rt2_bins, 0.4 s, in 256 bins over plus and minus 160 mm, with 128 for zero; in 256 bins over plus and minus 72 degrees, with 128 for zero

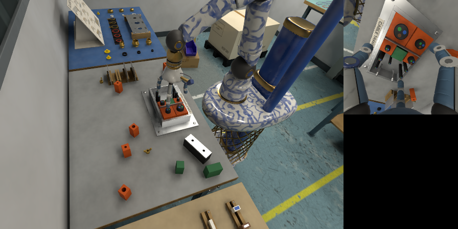R 414 -5 121, 2 4 -100, 100 2 2, 132, tips 0 -73 147, 64 37 147, -64 37 147. Base. Camera 653 561 705, -26 -59 -77, -94 33 7

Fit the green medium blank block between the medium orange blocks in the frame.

0 128 130 130 131 127 143 0 128 125 128 129 128 128 126 129 128 128 128 128
